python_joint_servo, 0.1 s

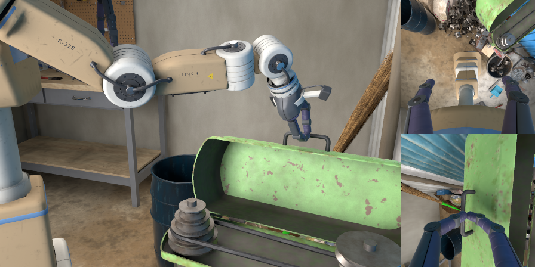R joints 50 -3 22 54 -4 -69 132, 664 -297 1091, 58 17 -80, -64 -50 -57, 0, tips 0 -10 143, 0 3 145. L joints 136 -13 -99 89 -69 45 -73, 283 -24 1305, 0 0 -100, 0 -100 0, 126, tips 0 75 146, 0 -74 147. Torso joints 711. Camera 104 -938 1366, 39 86 -32, 91 -42 -2
right.servo_j([0.870, -0.053, 0.382, 0.946, -0.068, -1.207, 2.310])
right.gripper.move(0.000)
right.move_thumb(0.000, -0.010, 0.143)
right.move_index(0.000, 0.003, 0.145)
left.servo_j([2.379, -0.222, -1.723, 1.561, -1.202, 0.781, -1.269])
left.gripper.move(0.126)
left.move_thumb(0.000, 0.075, 0.146)
left.move_index(0.000, -0.074, 0.147)
torso.move(0.711)

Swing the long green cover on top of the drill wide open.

right.servo_j([0.942, -0.035, 0.359, 0.753, -0.042, -1.092, 2.309])
right.move_thumb(0.000, 0.010, 0.133)
right.move_index(0.000, -0.023, 0.128)
left.servo_j([2.376, -0.224, -1.733, 1.550, -1.201, 0.785, -1.280])
